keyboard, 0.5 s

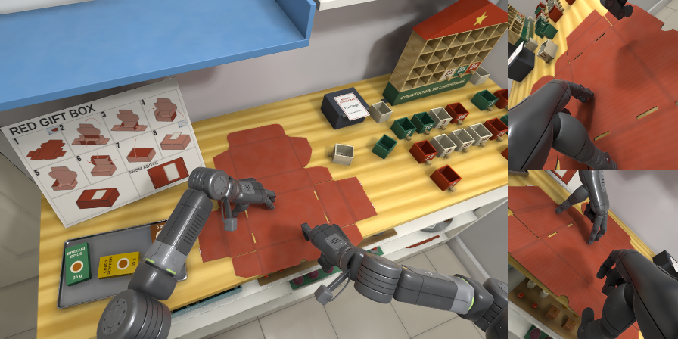R 162 746 262, -8 99 15, -46 -17 87, 31, tips 16 15 107, 16 78 107, 6 44 75, -10 41 66, -21 39 60. L 6 776 387, -2 100 5, -94 -1 -34, 96, tips 15 12 123, 23 -106 124, 6 -106 125, -10 -40 66, -22 -39 60. Base. Camera 795, 1 83 56, 100 -2 0

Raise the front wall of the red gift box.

R> d1 f16 s8 L> d4 f8 s14
